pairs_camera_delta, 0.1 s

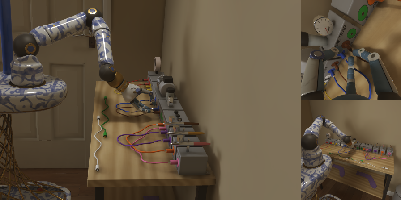R -8 38 1630, 71 62 33, -69 69 20, 23, tips 0 -32 146, 12 7 146, -11 7 146. Base. Camera 660, 6 -93 -35

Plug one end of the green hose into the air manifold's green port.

position x=-16 y=-14 z=-15 rotation rx=-0.3 ry=+4.2 rz=+1.6 thumb thumb_x=+0 thumb_y=-1 thumb_z=-1 index index_x=+0 index_y=+0 index_z=+0 middle middle_x=+0 middle_y=+0 middle_z=+0 | base forward=+0 left=+0 turn_left=+0.0
